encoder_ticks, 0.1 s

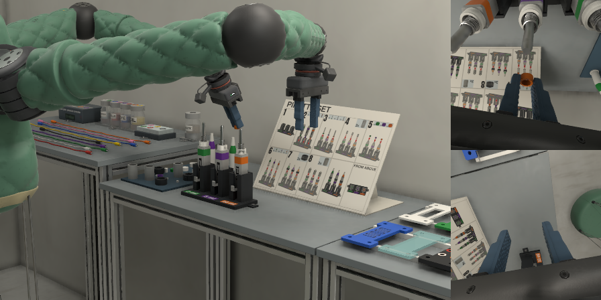R joints 123 66 -122 106 -79 85 -58, 726 -466 274, 0 0 -100, -100 -7 0, 46. L joints 103 20 -105 101 75 -69 74, 813 -104 219, 42 -9 -91, 21 98 0, 17. Torso joints 707. Camera -619 -1731 591, 64 74 -20, 76 -65 0
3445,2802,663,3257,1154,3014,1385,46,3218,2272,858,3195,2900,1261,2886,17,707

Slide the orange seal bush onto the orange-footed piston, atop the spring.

3445,2802,663,3257,1154,3014,1385,46,3235,2233,875,3203,2917,1235,2924,0,706
